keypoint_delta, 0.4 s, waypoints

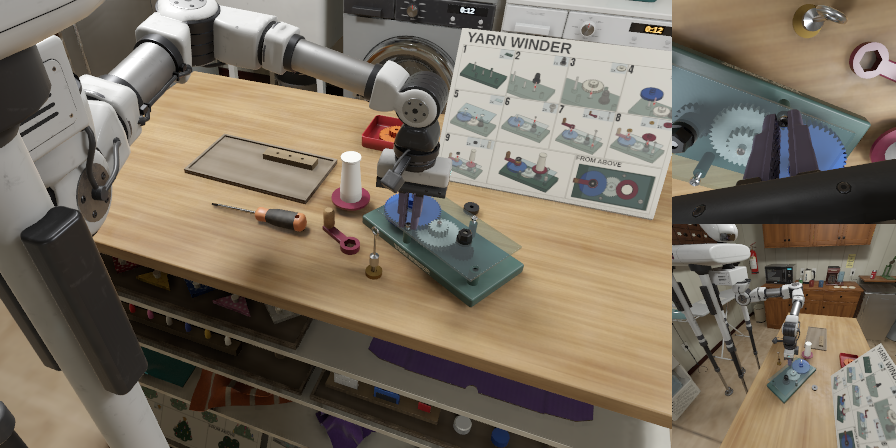R 117 580 698, -1 100 0, -96 -1 29, 9. Base. Camera 1470, -1 64 77, 100 1 0

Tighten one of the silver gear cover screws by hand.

R500500500479500484521500514 B500500500
